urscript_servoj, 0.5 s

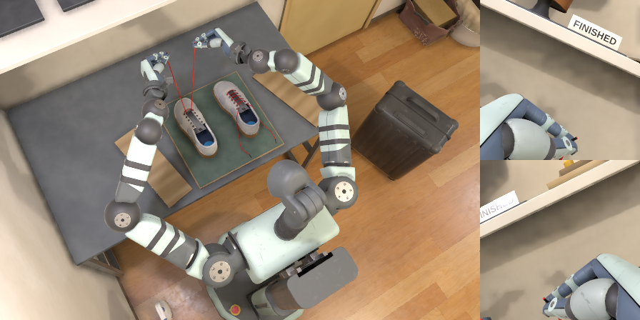R joints 105 31 123 84 58 23 6, 633 -39 1248, 39 88 -26, 91 -41 0, 0, tips 10 35 106, 14 43 105, 5 37 57, -8 35 50. L joints 121 36 96 87 47 14 18, 638 58 1248, 44 -86 -27, -89 -45 -1, 0, tips 12 -36 105, 14 -44 106, 6 -37 57, -8 -35 50. Torso joints 639. Base. Camera -30 280 2260, 27 -23 -94, -51 -86 6
servoj([1.8326, 0.5337, 2.1434, 1.4638, 1.0207, 0.4021, 0.1010]) # right
rq_move(255) # right
set_thumb([0.010, 0.035, 0.106]) # right
set_index([0.014, 0.043, 0.105]) # right
set_middle([0.005, 0.037, 0.057]) # right
set_ring([-0.008, 0.035, 0.050]) # right
servoj([2.1153, 0.6261, 1.6715, 1.5141, 0.8205, 0.2501, 0.3175]) # left
rq_move(255) # left
set_thumb([0.012, -0.036, 0.105]) # left
set_index([0.014, -0.044, 0.106]) # left
set_middle([0.006, -0.037, 0.057]) # left
set_ring([-0.008, -0.035, 0.050]) # left
set_torso([0.639])
set_base([0.000, 0.000, 0.0000])

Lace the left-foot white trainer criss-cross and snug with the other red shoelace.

servoj([1.8439, 0.5284, 2.1430, 1.4502, 1.0265, 0.3964, 0.1002]) # right
set_thumb([0.013, 0.046, 0.103]) # right
set_index([0.015, 0.034, 0.102]) # right
set_middle([0.005, 0.037, 0.056]) # right
set_ring([-0.009, 0.035, 0.050]) # right
servoj([2.1251, 0.6211, 1.6731, 1.5018, 0.8287, 0.2410, 0.3173]) # left
set_thumb([0.013, -0.043, 0.103]) # left
set_index([0.015, -0.036, 0.103]) # left
